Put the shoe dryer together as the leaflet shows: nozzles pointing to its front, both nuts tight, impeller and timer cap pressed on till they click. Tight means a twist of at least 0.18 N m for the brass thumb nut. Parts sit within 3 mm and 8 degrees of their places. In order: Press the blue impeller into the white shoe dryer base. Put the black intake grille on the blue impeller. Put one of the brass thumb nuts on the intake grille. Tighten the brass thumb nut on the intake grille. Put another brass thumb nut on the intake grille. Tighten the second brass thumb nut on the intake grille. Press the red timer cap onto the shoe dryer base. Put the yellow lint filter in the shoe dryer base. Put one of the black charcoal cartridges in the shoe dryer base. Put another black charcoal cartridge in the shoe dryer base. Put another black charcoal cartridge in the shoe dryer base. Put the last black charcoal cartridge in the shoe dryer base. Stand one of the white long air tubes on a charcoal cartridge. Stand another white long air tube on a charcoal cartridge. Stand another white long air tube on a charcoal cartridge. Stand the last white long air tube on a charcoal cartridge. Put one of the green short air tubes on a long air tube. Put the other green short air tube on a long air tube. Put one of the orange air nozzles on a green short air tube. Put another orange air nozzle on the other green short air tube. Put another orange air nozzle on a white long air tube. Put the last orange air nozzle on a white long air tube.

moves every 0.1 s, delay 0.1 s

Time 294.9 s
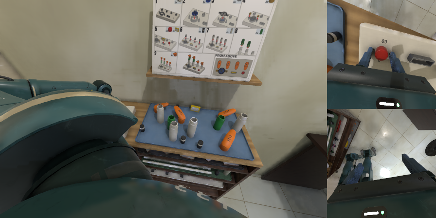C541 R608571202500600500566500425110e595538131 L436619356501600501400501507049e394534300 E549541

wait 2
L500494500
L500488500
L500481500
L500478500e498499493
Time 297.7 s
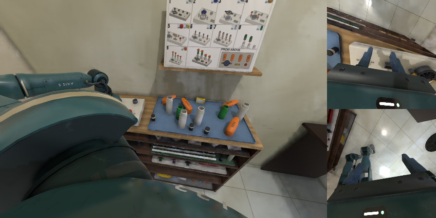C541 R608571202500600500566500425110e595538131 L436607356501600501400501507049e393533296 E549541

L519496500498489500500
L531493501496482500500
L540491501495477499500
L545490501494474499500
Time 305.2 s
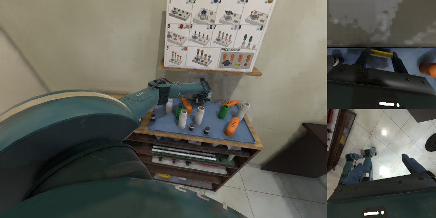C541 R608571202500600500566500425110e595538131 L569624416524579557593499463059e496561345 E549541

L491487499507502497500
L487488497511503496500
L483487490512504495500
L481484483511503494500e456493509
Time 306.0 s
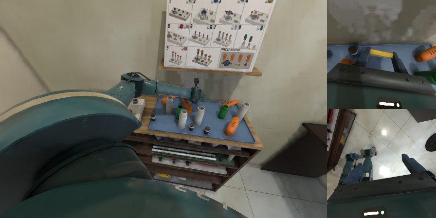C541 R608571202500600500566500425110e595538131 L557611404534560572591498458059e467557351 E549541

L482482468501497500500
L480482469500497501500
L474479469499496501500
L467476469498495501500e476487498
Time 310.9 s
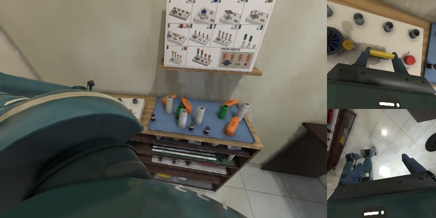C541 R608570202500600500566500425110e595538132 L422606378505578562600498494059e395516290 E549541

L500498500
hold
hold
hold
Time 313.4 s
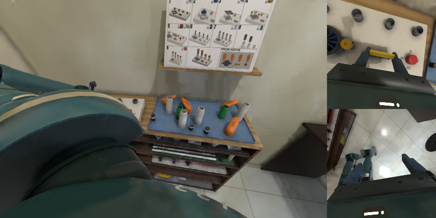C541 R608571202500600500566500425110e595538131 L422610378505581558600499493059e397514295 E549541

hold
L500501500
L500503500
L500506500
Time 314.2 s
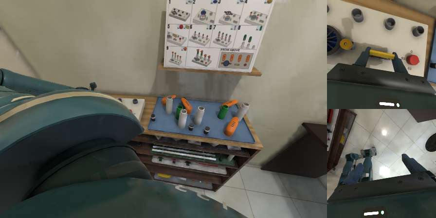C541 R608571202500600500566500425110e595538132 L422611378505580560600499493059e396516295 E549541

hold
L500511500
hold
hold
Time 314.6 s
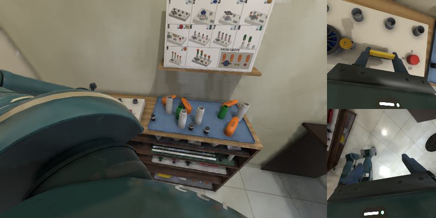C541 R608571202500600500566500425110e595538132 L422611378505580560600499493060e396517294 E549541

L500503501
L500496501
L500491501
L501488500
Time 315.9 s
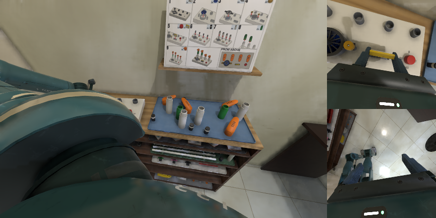C541 R608571202500600500566500425110e595538131 L422607378505581558600499493059e398511294 E549541

L503507500
L501504501
L499502502
L497500502
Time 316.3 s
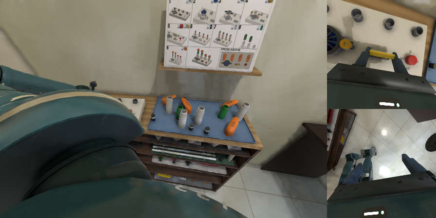C541 R608571202500600500566500425110e595538131 L422610378505581558600499494059e397515295 E549541

L496500500
L497500498
L499500497
L502500497
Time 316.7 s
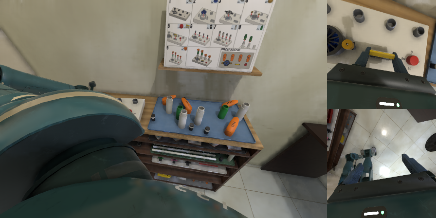C541 R608571202500600500566500425110e595538131 L421610378505581558600499494059e397514294 E549541

L503500498
L503500500
L502500502
hold
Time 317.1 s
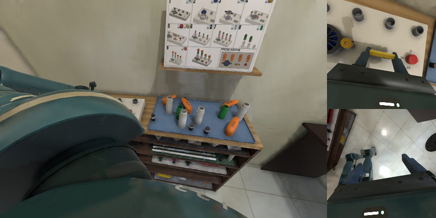C541 R608571202500600500566500425110e595538131 L422610377505581558600498494059e397515294 E549541

L498500501
hold
L499501500
L500504500
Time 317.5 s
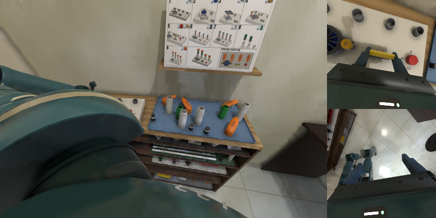C541 R608571202500600500566500425110e595538131 L422610378505581558600498494059e397514294 E549541

L500506500
L500508500
L500508500
L500509500
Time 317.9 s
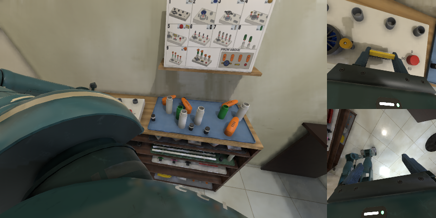C541 R608571202500600500566500425110e595538132 L422611378505580559600499494059e396517294 E549541

L500510500
hold
hold
L500503500
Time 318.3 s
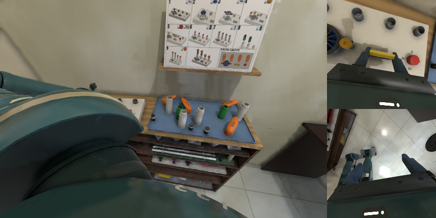C541 R608571202500600500566500425110e595538132 L422611378505580560600499494059e395518294 E549541

L500497500e507485507
L500492500e508482506
L501488500e506485502
L501489500e504490499
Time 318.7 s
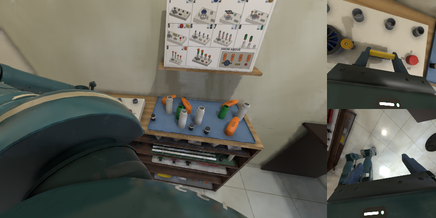C541 R608571202500600500566500425110e595538131 L422609377505581558600499494059e397513295 E549541

L500492501e503492499
Le501496499
L499498500
hold
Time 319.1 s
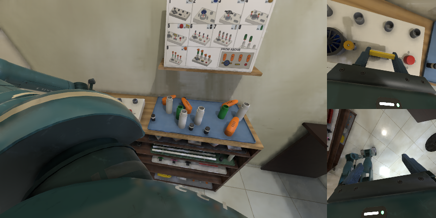C541 R608571202500600500566500425110e595538131 L422606378505581558600498494059e399510295 E549541

hold
L500503499496500500500
L500505499492501501500
L500506499490501501500
L501505499491500501500e529477532
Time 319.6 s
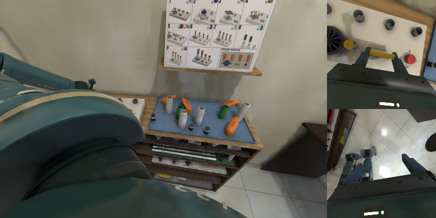C541 R608571202500600500566500425110e595538131 L422608377505585552600499493059e406502303 E549541

L501505499493500501500e523485525
L501504500494500500500e516492517
L500503500495500500500e506499508
L500503500496500500500e498504501
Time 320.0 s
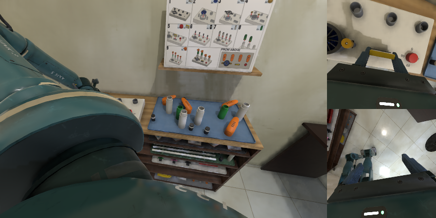C541 R608571202500600500566500425110e595538131 L422610377504590543600499494059e413498311 E549541

hold
L500501499
hold
hold
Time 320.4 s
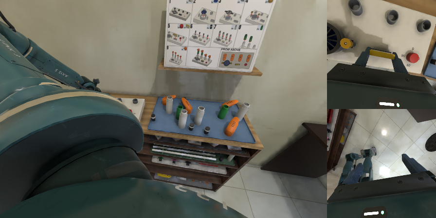C541 R608571202500600500566500425110e595538131 L422611377504591540600499494059e412499311 E549541

L499501500
L499503499
L499504499
hold
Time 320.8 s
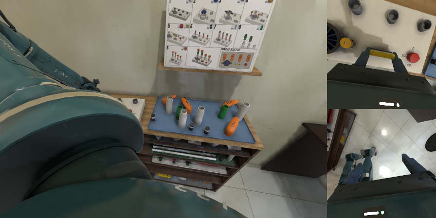C541 R608571202500600500566500425110e595538131 L422611376504591540600499493059e412499312 E549541

L500502500
L500503500
L500505500
L500506500
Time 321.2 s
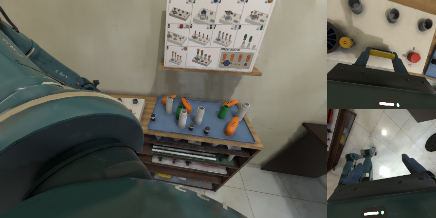C541 R608571202500600500566500425110e595538132 L422612377504591541600499494059e413499312 E549541

hold
hold
L500502500501500499500
L500499500502500498500
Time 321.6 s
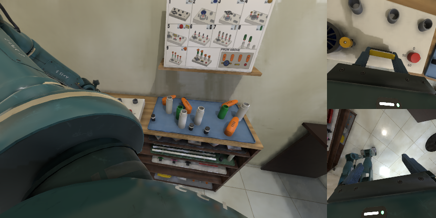C541 R608571202500600500566500425110e595538132 L421612377504591541600499494059e413499313 E549541

L501498500504500497500e514490509
L501497500506500497500
L501499500
L500502501
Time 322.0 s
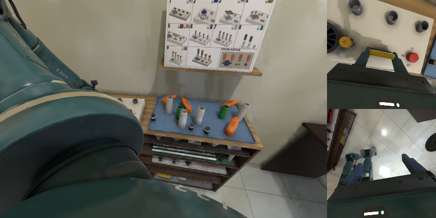C541 R608570202500600500566500425110e595538131 L422611376507588546600495494059e419495316 E549541

hold
L499501499
hold
L501501498
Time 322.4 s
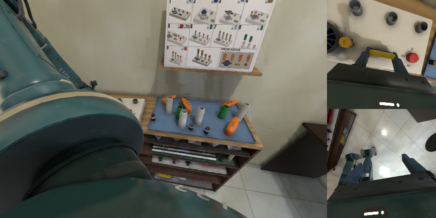C541 R608571202500600500566500425110e595538131 L422612376507588547600495494059e422495319 E549541

hold
hold
L500501499
hold
L499501500
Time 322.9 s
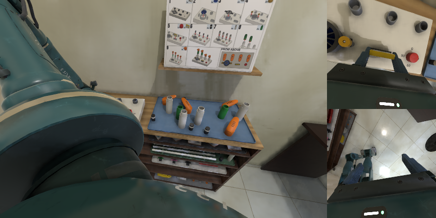C541 R608571202500600500566500425110e595538131 L422612376507588548600495494059e422494319 E549541

hold
L499501500
L498501500
hold
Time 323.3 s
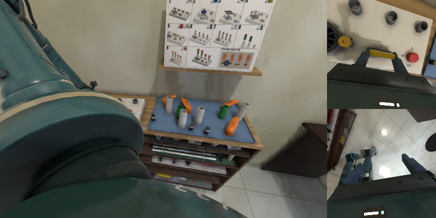C541 R608571202500600500566500425110e595538131 L421612376508588547600495494059e421495319 E549541

L497502500
L499501500498501501500
L500501500496500502500
L500502500495500503500
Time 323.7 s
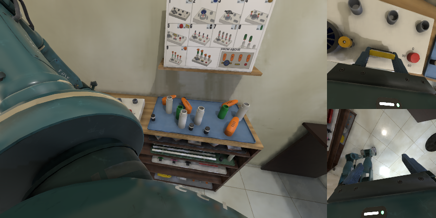C541 R608571202500600500566500425110e595538131 L421612376507589546600495493059e420496318 E549541

L500502500495500504500e493504496
L500501500496500502500e497502499
L500500500e499500500
Le499500499
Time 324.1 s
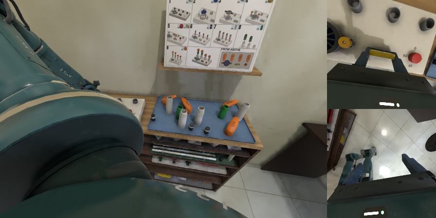C541 R608571202500600500566500425110e595538131 L421613376504592540600499494059e417498316 E549541

hold
hold
L500502500
L500503500
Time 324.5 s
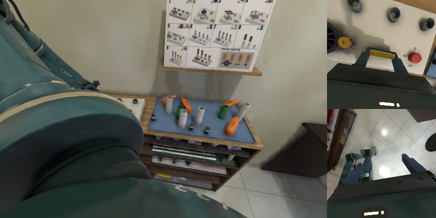C541 R608571202500600500566500425110e595538131 L421613376504591540600498494059e417498316 E549541

L500503500
hold
hold
hold
L500500500500500500514
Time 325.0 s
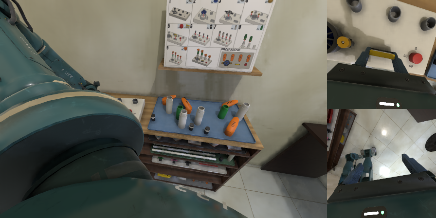C541 R608571202500600500566500425110e595538131 L421614376504592540600499494059e417498317 E549541

Le496502497
hold
hold
hold
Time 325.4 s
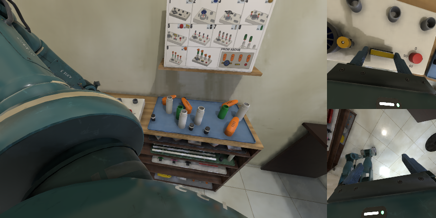C541 R608571202500600500566500425110e595538131 L421614376504592540600498494073e416498316 E549541

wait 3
Le492504494
Le486508489
Le483511487
L499501499e482513486
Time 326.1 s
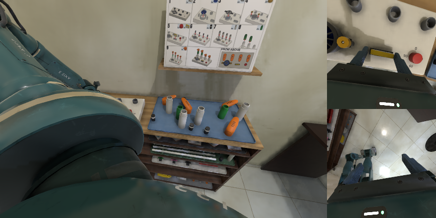C541 R608571202500600500566500425110e595538131 L422614377504591540600498494073e412501313 E549541

Le480515484
Le481517483
Le482518483
Le482520483
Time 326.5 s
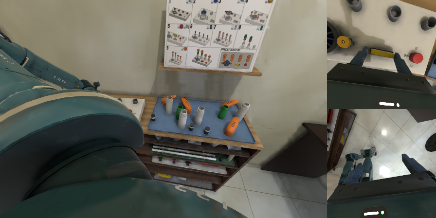C541 R608571202500600500566500425110e595538131 L422614376504591540600498494073e406506307 E549541

L500500499e483521483
L500501499e484523483
Le486524485
Le488525486
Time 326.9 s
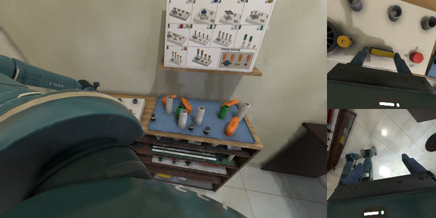C541 R608571202500600500566500425110e595538131 L421614376504591540600499493073e397517299 E549541

L500501500499499500500e489526486
Le490529487
Le491528486
L500501499e492530485
